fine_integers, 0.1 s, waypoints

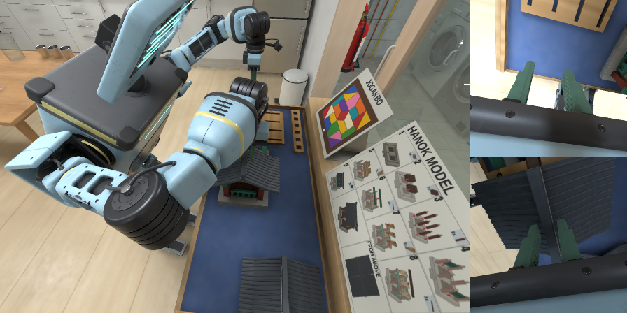R 465 -34 1021, 0 -1 -100, 99 15 0, 25. L 402 363 1033, 0 0 -100, 15 -99 0, 39. Base. Camera 549 -438 1506, -18 62 -76, 96 27 -1
46495,-3417,102088,20490,23744,-87,2451,40215,36275,103282,-31302,-2360,-48,3866,0,0,0

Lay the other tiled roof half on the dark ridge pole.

46688,-3791,105521,20367,23814,14,2451,40226,36251,103305,-31390,-2208,-86,3866,9,-18,-12
